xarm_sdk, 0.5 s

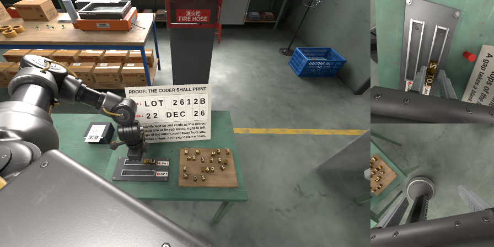R 440 -317 396, 0 0 -100, 0 -100 0, 110. L 348 387 58, 0 0 -100, 89 45 0, 27. Base. Head 28 50. Camera 118 36 743, 57 30 -77, 47 -88 0
right.set_servo_cartesian([440.2, -317.1, 395.7, 180.0, 0.0, 0.0])
right.set_gripper_position(850)
left.set_servo_cartesian([347.7, 386.9, 58.3, 179.9, 0.0, 116.6])
left.set_gripper_position(208)
base.move(0.0, 0.0, 0.0)
head.move(27.9, 49.9)

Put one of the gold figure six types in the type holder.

right.set_servo_cartesian([440.6, -317.5, 395.5, 180.0, 0.0, 0.0])
left.set_servo_cartesian([388.4, 270.2, 66.1, 179.9, 0.1, 118.2])
head.move(27.8, 49.9)
